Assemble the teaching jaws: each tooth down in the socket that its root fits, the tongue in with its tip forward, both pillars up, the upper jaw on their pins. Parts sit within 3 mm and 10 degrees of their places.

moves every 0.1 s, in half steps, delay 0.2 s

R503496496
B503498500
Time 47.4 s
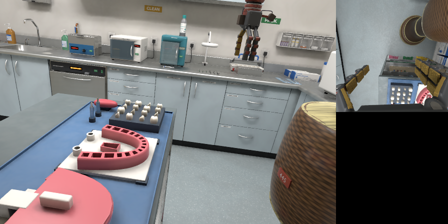C522 R580524476500600500501500400132e618395399

B509494500
R500498500 B518489500
B527484500
B534479500
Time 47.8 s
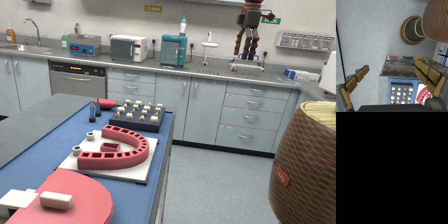C522 R579523477500600500501500400132e616395400

B539476500
B542474500
B543474500
B541475500
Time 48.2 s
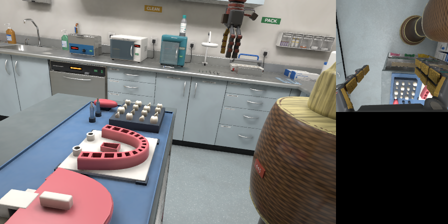C522 R564524486500600500501500400132e603395408

B537478500
B530482500
B522487500
B512492500
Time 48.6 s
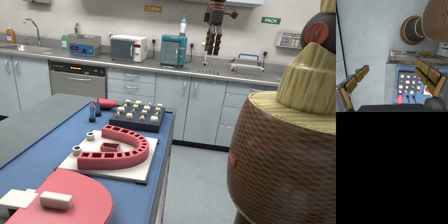C522 R548524495500600500501500400132e587395417

hold
hold
hold
hold
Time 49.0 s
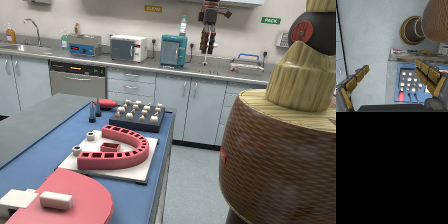C522 R544524498500600500501500400132e581395420

hold
hold
hold
hold
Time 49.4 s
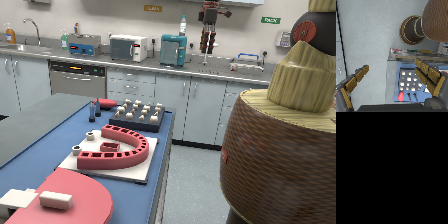C522 R543524498500600500501500400132e581395421

R483506483500488500500
R462516471500474500500
R445524462500466500500
R441524459500464500500
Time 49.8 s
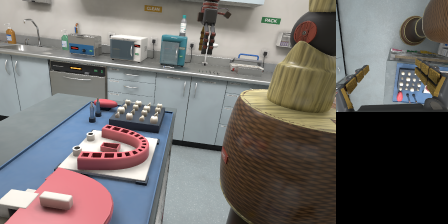C522 R540526496500600500510500400132e579396421

R440526457500462500500
R442524457499462503500
R442524457499462503500
R443524458499462503500
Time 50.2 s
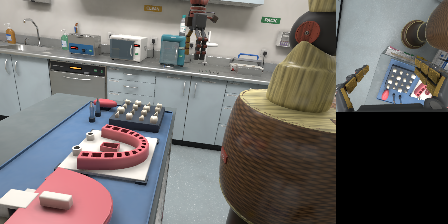C522 R529531489501600500532500405132e575397421

R440526457501462502500
R440526457501462502500
R440526457499462503500
R443526458499462503500
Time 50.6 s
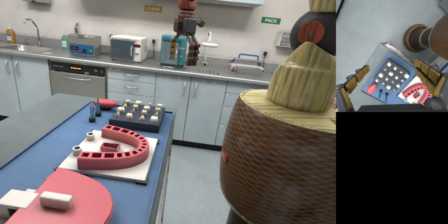C522 R514537479501600501559500419132e567400421

R441526459499462503500
R441528459498462501500
R444532460498462501500
R446534459501462502500
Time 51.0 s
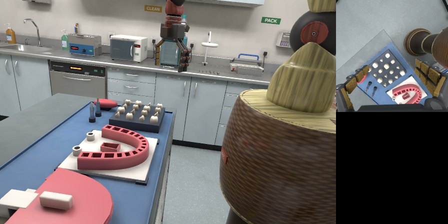C522 R502543471501600500579500439132e559403421

R446538461501462502500
R449540462499464503500
R453546467499464503500
R460552470499462503500
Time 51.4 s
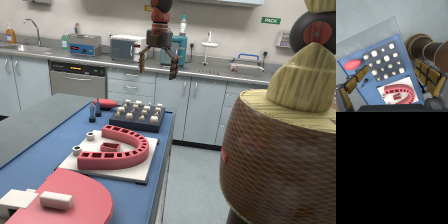C522 R491551465501600500591499459132e552406421

R471558476499464503500
R482556484499468503500
R494534492501482502500
R498510496501494502500
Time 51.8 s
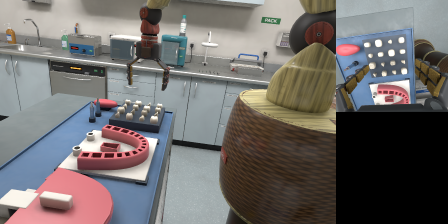C522 R483562459501600500599499484132e542413423

hold
hold
hold
hold
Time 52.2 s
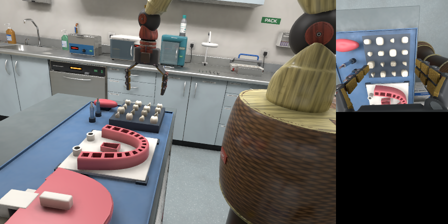C522 R483566459500600500599500489132e539416424

R502494499
hold
R503494496
hold
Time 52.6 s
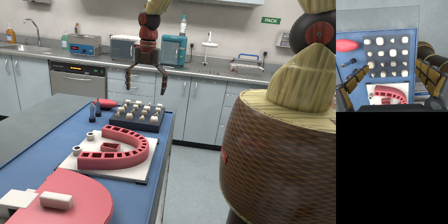C522 R482565459500600500599500489132e539416424

hold
hold
R486500489500500500460
R472502478500500500460
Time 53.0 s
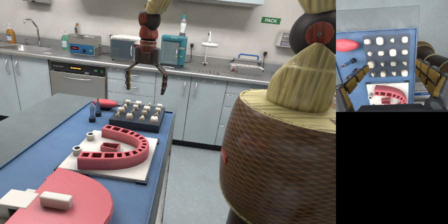C522 R483565459500600500599500489132e540416424

R462504471500498500460
R461506470
R460504472
R462504471501500502460
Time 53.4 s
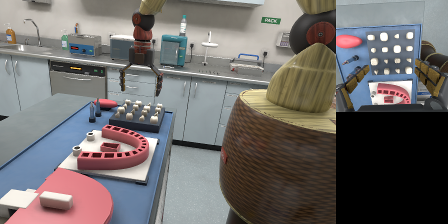C522 R475567454500600500599500490126e535418422

R462506471501500502460
R462506471499500503460
R462508471498500501460
R462510471500500500460
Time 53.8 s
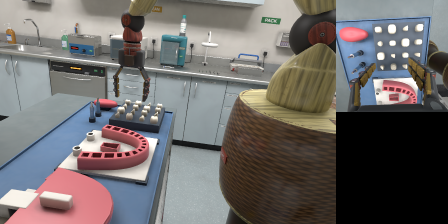C522 R467568449500600500599500490091e530421419

R465516472500500500460
R468520475501500502460
R478526482499500503462
R487530486
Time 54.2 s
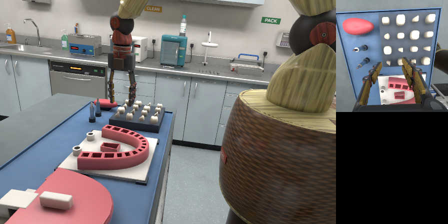C522 R459572443500600500599500490054e524425417

R495520494
hold
R502496499
hold
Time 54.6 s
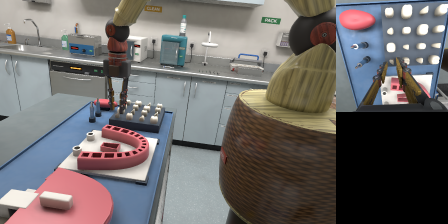C522 R457577442500600500599500490025e521428418

hold
hold
R501508497
R501520497
R501530497
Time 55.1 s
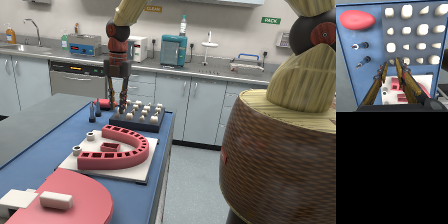C522 R457577442499600500599500490026e522428418

R501528497502500499474
R504520498
R502510499
hold
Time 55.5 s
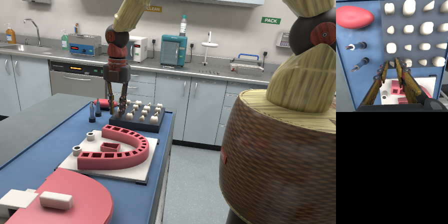C522 R457583442500600500599500490026e518433418

hold
hold
hold
hold
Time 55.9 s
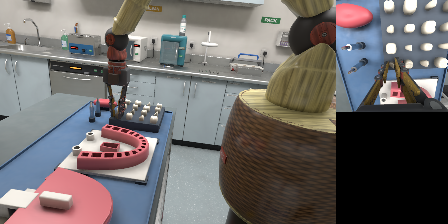C522 R457584442500600500599500490017e518433419

hold
R503470496
R503442496
R507412488501498502500
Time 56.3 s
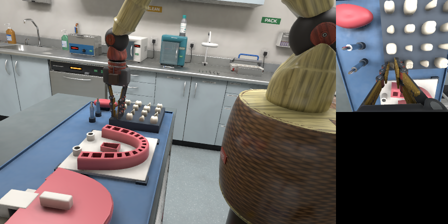C522 R457584442500600500599500490016e519432418

R519404474500496500500
R537418447500494500500
R552448423499494498500
R562478407499492498500
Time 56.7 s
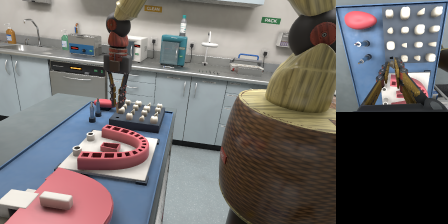C522 R459567439499600501600501492016e528420413

R564490401499492498500
R566496401497494499500
R566498401497494499500
R567498402497494499500
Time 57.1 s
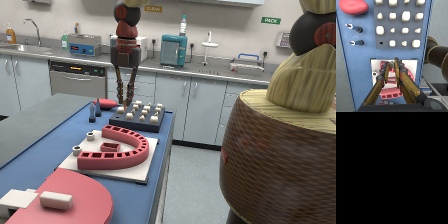C522 R469563422499600501600501496016e535414405

R568502404499492498500
R565514408499492498500
R558528416497494499500
R539544446497496499500
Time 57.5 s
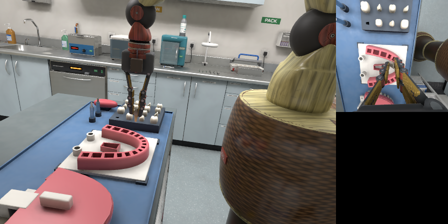C522 R484564400499600501600501501015e543408393

R517550479
R504536500
R500512504
hold
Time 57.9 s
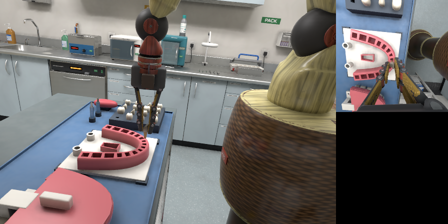C522 R490573390500600501600500504015e539412390

hold
R504498500
hold
R501500502
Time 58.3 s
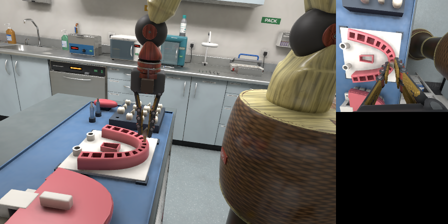C522 R490573391499600500600501504015e539412390

R502500504
hold
hold
hold
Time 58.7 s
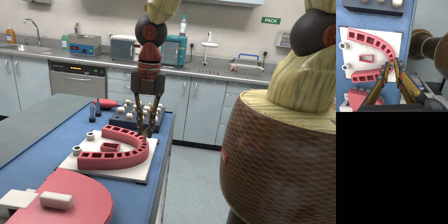C522 R490574391500600500600500504015e539412390

R500502500
R499508498
R500518500
R501526502
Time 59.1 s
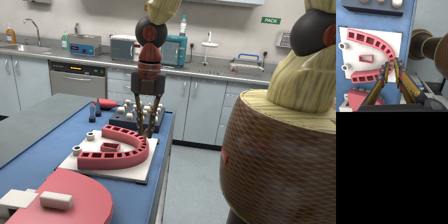C522 R490575391500600500600500504015e539413390

R503526501
R503520501500502500510
R503512501
R503508501
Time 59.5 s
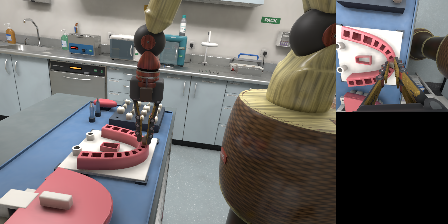C522 R489580390500600500600500504015e535416390

R501502502
hold
hold
hold
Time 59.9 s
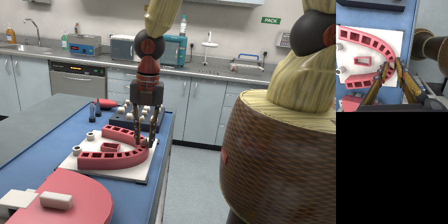C522 R489582390500600500600500503026e533418390

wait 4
R504496503
hold
hold
R503496501
hold
R503492501
R501472502
R502450508
R506444541498502501500
